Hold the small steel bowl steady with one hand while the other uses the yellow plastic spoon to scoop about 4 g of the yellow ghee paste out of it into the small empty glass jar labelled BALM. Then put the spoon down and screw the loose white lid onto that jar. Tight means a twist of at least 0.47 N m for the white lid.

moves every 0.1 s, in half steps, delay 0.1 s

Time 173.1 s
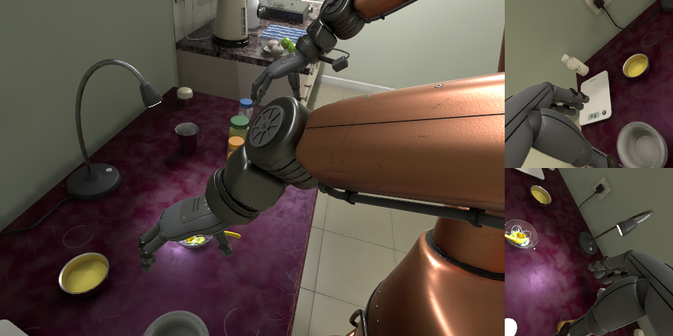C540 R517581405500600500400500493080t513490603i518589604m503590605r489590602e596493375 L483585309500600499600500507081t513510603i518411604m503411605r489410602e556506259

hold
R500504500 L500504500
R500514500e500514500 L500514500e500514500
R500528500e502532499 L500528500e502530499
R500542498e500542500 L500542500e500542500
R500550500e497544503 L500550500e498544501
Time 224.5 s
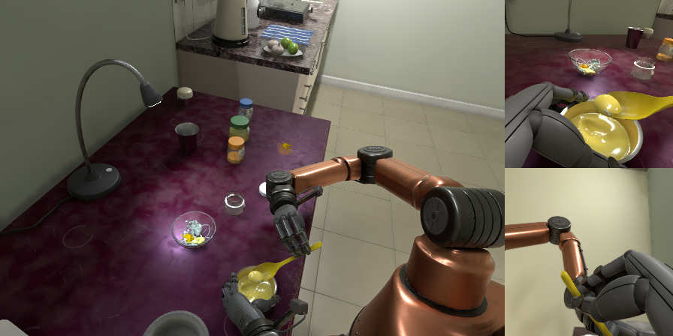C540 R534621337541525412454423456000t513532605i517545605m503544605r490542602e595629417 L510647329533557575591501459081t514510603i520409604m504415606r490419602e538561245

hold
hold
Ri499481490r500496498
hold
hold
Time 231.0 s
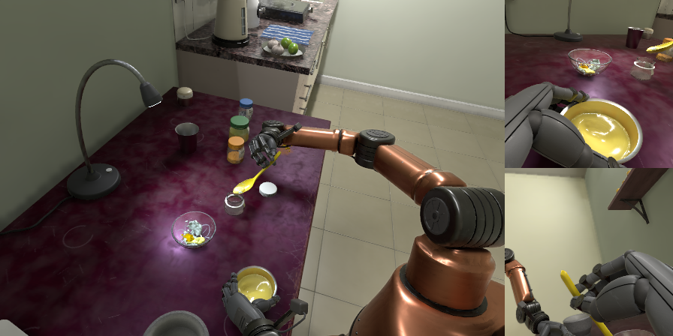C540 R518613394528509404428436473000t513532605i520545605m503544605r489542603e592618420 L510647329533557575591501459081t513510603i520409604m504415606r490419602e538561245

hold
hold
hold
hold
hold
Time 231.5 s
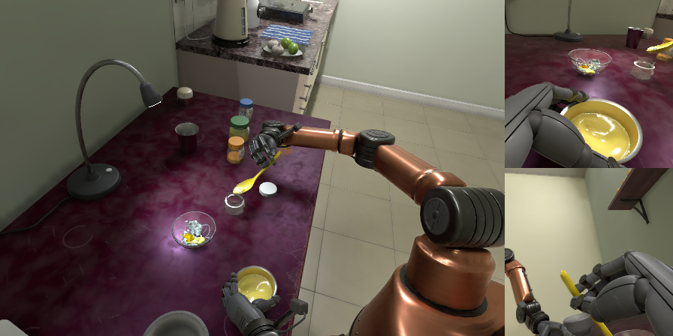C540 R518613394528509404428436473000t513532605i520545605m503544605r489542603e592618420 L510647329533557575591501459081t513510603i520409604m504415606r490419602e538561245

hold
hold
R492498498502502490500r502492496
R483496496504504483500
R477494492506506477500
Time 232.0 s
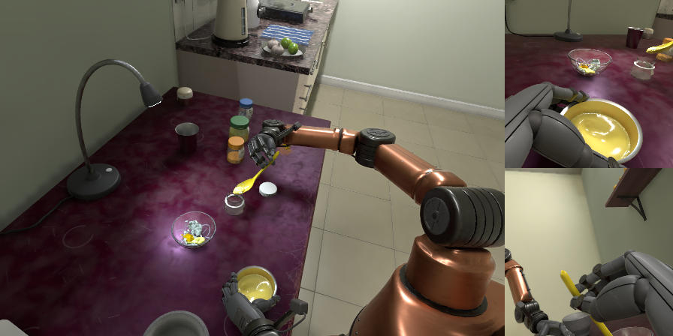C540 R517613394527509404425440473000t513532605i520545605m503544605r489542603e592617420 L510647329533557575591501459081t513510603i520409604m504415606r490419602e538561245

R471492491507506471500
R469492490508506469500
R469492490508506469500
R469496490508506469500
R469500492508506469500
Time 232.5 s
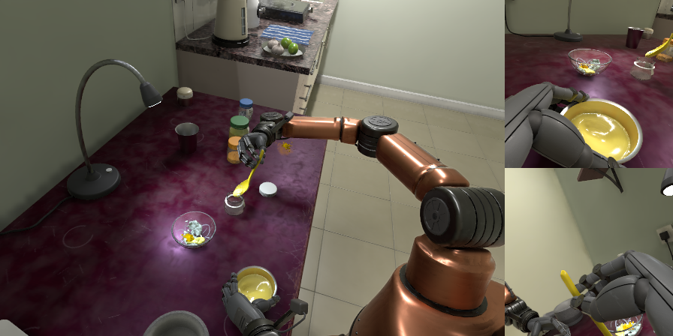C540 R509611391525508403410465474000t513532605i520545605m503544605r489542602e591608422 L510647329533557575591501459081t513510603i520409604m504415606r490419602e538561245

R469502492507504471500 Lt500490502i496514504
R467502492507504471500
R467502492507504471500
R469504492509504471500
R469504492509504471500
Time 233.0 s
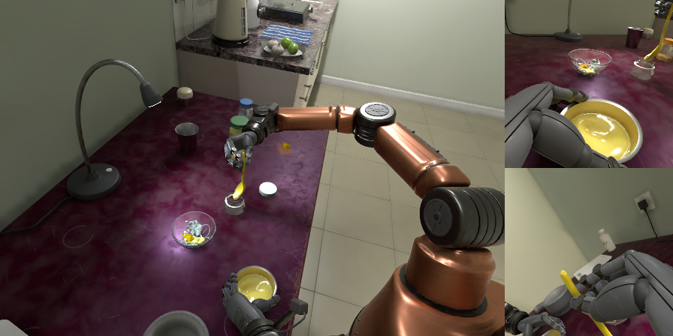C540 R500612389524508403403494476000t513532605i520545605m503544605r489542602e586599421 L510647329533557575591501459081t514510603i519409604m504415606r490419602e538561245

R469506492507506471500
R471512493507506471500
R473516493507504473500
R472516495507504473500
R472516495507504473500 Lt498491502i497515504
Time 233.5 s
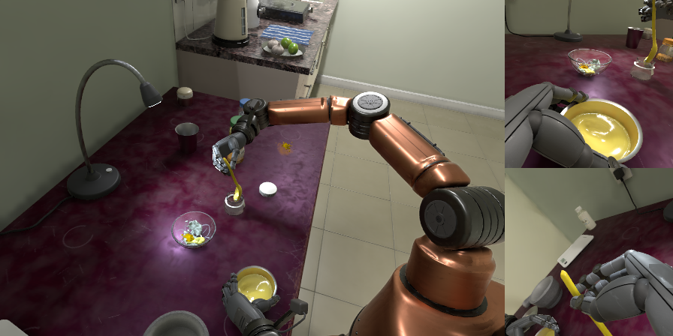C540 R492615387522509403404522480000t513532605i520545605m503544605r489542602e579592419 L510647329533557575591501459081t514510603i519409604m504415606r490419602e538561245

R472516495506504475500e470496488
R474516496506504477500
R482516498505502481500
R488516499504502484500i497482491r502491495
R490516500503502486500
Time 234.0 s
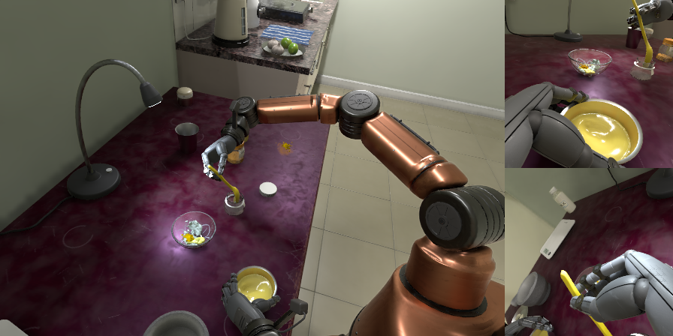C540 R485620386522509403411543484000t513532605i519545605m503544605r489542602e571590416 L510647329533557575591501459081t513511603i519410604m504416606r490419602e538561245

R490514500503502488500
R492514500504502491500i499480490m501496499r502493496
R494510499501500494500
R496504499501500496500
hold
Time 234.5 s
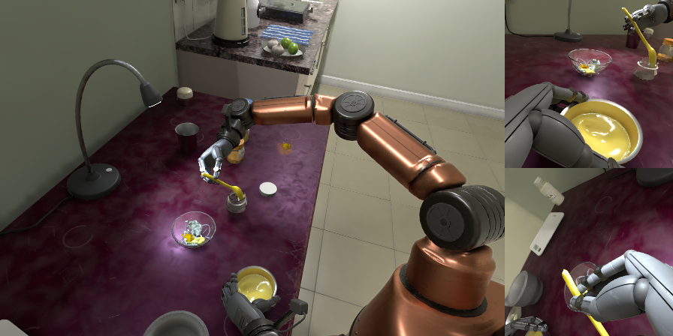C540 R483624386521510403415552486000t513532605i518546605m504543606r489539601e567590414 L510647329533557575591501459081t513511603i519410604m504416606r490419602e538561245

R500498500
hold
hold
hold
Rt499529485r502495497
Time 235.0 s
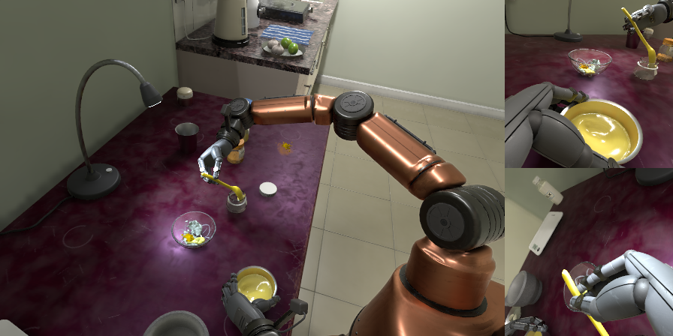C540 R483624386521510403415552487000t513532605i518545605m504543606r489540601e566590414 L510647329533557575591501459081t513511603i519410604m504416606r490419602e538561245

hold
hold
Rr501496497
hold
hold
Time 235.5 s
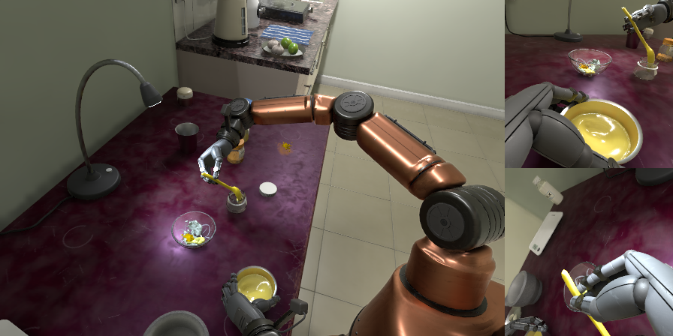C540 R483624386521510403415552487000t513532605i518545605m504544606r490541601e566590414 L510647329533557575591501459081t513511603i519410604m504416606r490419602e538561245

hold
Ri498481490m500496498r501496498
hold
hold
hold
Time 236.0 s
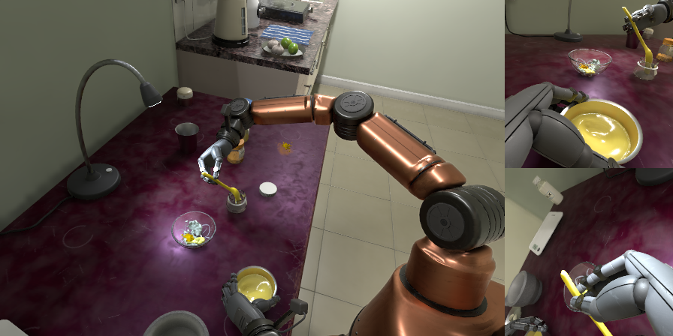C540 R483624386521510403415552487000t513532605i518545605m504544606r490542601e566590414 L510647329533557575591501459081t513511603i519410604m504416606r490419602e538561245

hold
hold
hold
hold
hold
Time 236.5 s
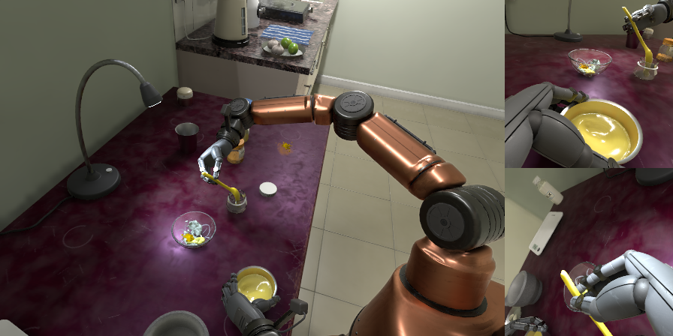C540 R483624386521510403415552487000t513532605i518545605m504544606r490542601e566590414 L510647329533557575591501459081t513511603i519410604m504416606r490419602e538561245

hold
Rr500497498
hold
hold
hold
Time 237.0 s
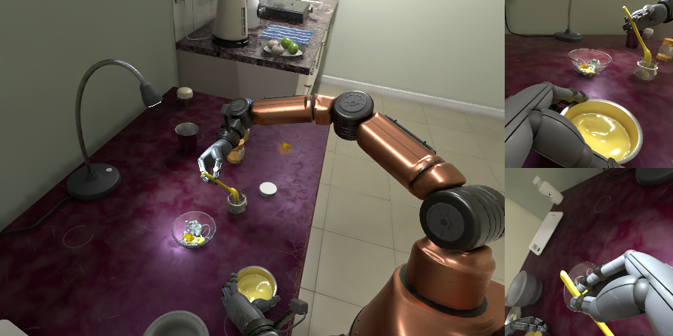C540 R483624386521510403415552487000t513532604i518545605m503544606r490543602e566590414 L510647329533557575591501459081t513511603i519410604m504416606r490419602e538561245

hold
Rm500494497
hold
hold
hold
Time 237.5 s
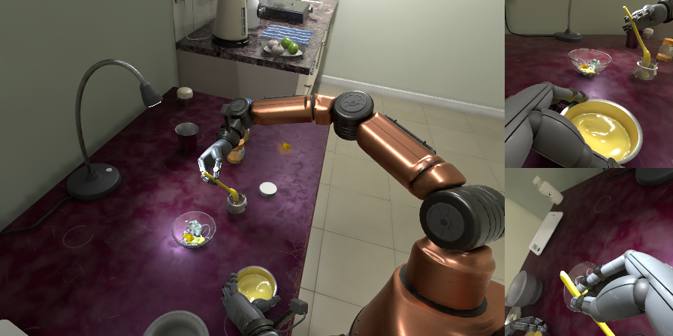C540 R483624386521510403415552487000t512532604i518545605m503544606r490543602e566590414 L510647329533557575591501459081t513511603i519410604m504416606r490419602e538561245

hold
hold
hold
hold
hold
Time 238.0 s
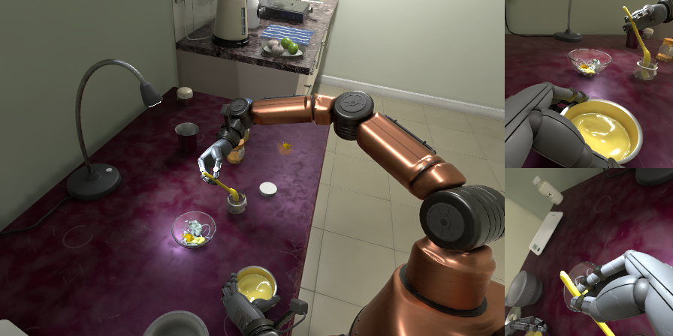C540 R483624386521510403415552487000t512532604i518545605m503544606r490543602e566590414 L510647329533557575591501459081t513511603i519410604m504416606r490419602e538561245

hold
hold
hold
hold
hold
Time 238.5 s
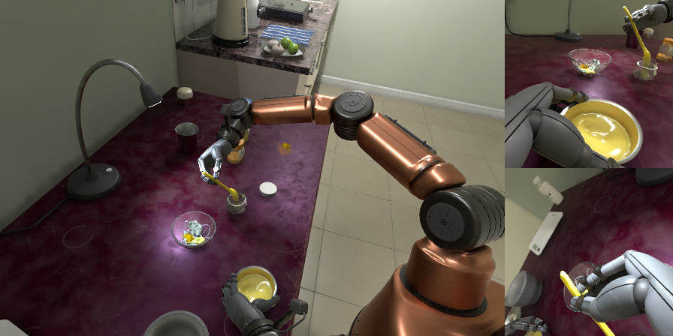C540 R483624386521510403415552487000t512532604i518545605m503544606r490543602e566590414 L510647329533557575591501459081t513511603i519410604m504416606r490419602e538561245

hold
hold
hold
hold
hold
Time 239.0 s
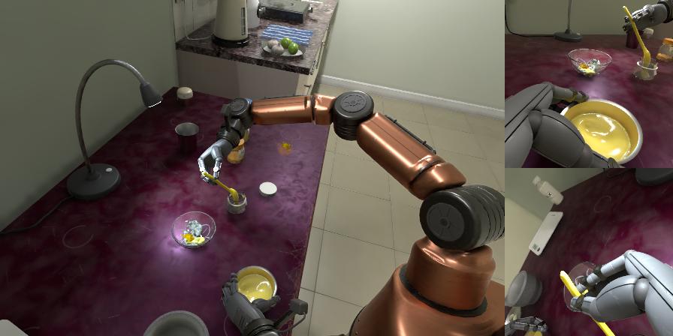C540 R483624386521510403415552487000t512532604i518545605m503544606r490543602e566590414 L510647329533557575591501459081t513511603i519410604m504416606r490419602e538561245

hold
hold
Lt500490502i498514503m500505500
hold
hold
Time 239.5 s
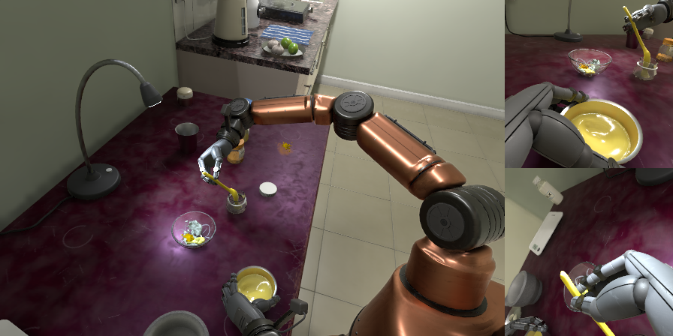C540 R483624386521510403415552487000t512532604i518545605m503544606r490543602e566590414 L510647329533557575591501459081t513510603i519410604m504416606r490419602e538561245

hold
hold
Rt501529485m501494496r500497499
hold
hold
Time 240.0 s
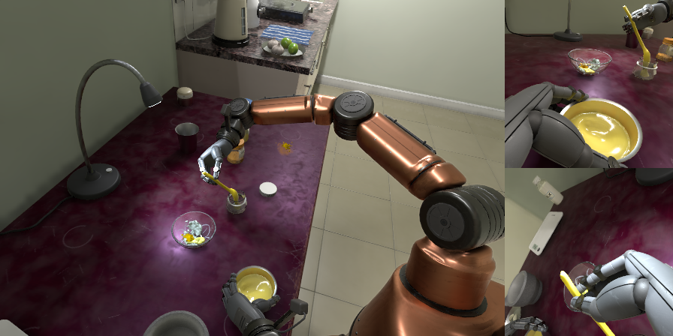C540 R483624386521510403415552487000t512532604i518545605m503544605r489543602e566590414 L510647329533557575591500459081t514509603i519409603m504415606r490419602e538561245

hold
Rr501496498
hold
hold
hold
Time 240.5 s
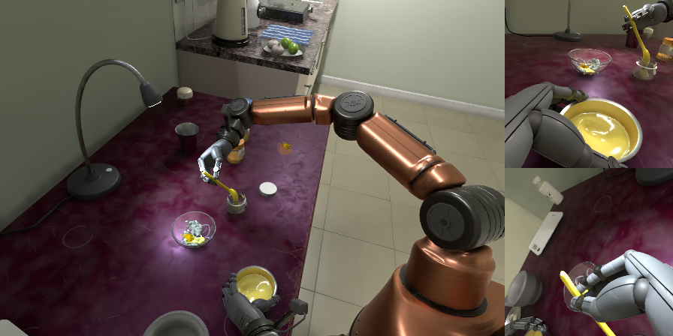C540 R483624386521510403415552487000t512532604i518545605m503545605r489543602e566590414 L510647329533557575591500459081t514509603i519409603m504415606r490419602e538561245

hold
Lt498491502i498515504
hold
hold
R504502501497498497500
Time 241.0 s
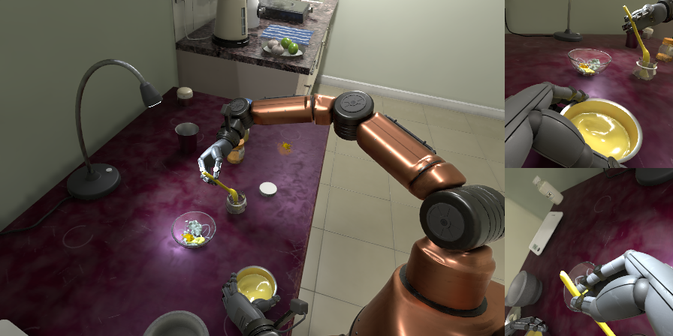C540 R483624386521510403415552487000t512532604i518545605m503545605r489543602e566590414 L510647329533557575591501459081t513510603i519409604m504415606r490419602e538561245

R507502504493496494500
R507500504493496494500
R505496503495496495500
R506492501498496500500
R504486499499498504500
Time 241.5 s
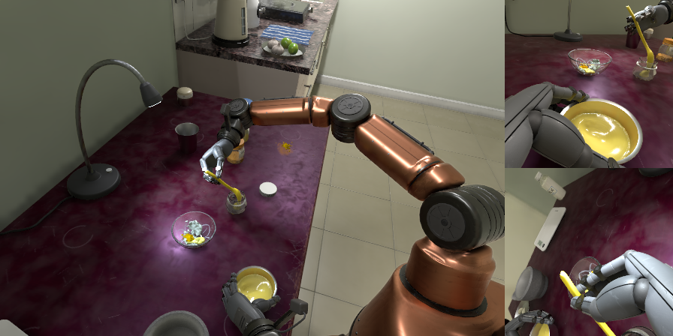C540 R484623387525504403418554481000t512532604i518545605m503545605r489543602e565591414 L510647329533557575591501459081t513511603i519410604m504415606r490419602e538561245

R504478499498498508500
R506472500498498510500
R508470500497498514500
R511468499496498516500
R514460501496498517500
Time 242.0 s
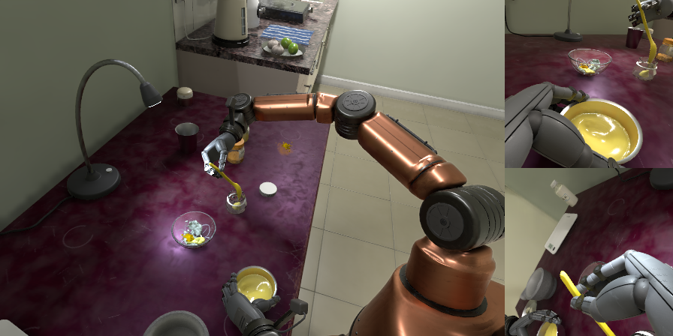C540 R486617387526505404414546479000t512532604i518545605m503545605r489543602e568589415 L510647329533557575591501459081t513511603i519410604m504416606r490419602e538561245

R518454502495498519500
R517456504495498519500
R516464504494498515500
R510478500496498509500
hold
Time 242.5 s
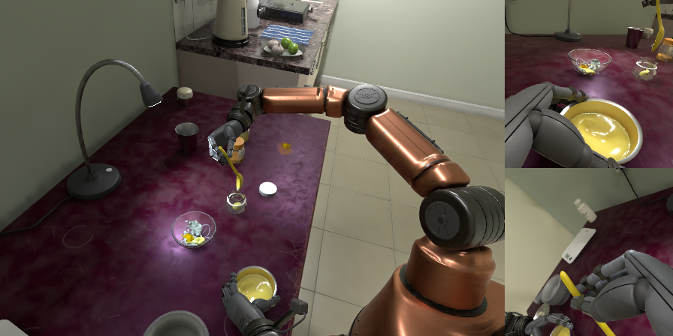C540 R491606387527505404408531475000t512532604i518545605m503545605r489543602e574586417 L510647329533557575591501459081t513511603i519410604m504416606r490419602e538561245

Rt502529485m500494498
hold
hold
hold
hold
